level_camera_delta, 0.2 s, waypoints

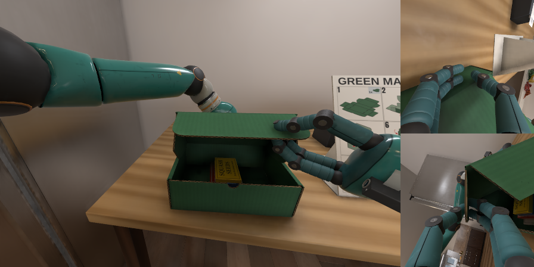R 132 85 213, -74 -19 65, 2 95 30, 0, tips 0 -7 145, 12 7 146, -12 6 145. L 129 197 386, 65 76 0, 75 -63 -21, 13, tips 0 15 145, 12 -14 146, -12 -15 147. Base. Head 8 23. Camera 271, 0 39 92, 100 0 0

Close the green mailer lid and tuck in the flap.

R503519513519502498500t500530480i500476486m500480489 L501500499500500500501t500500500i500500500m500500500 B500500500 E499500
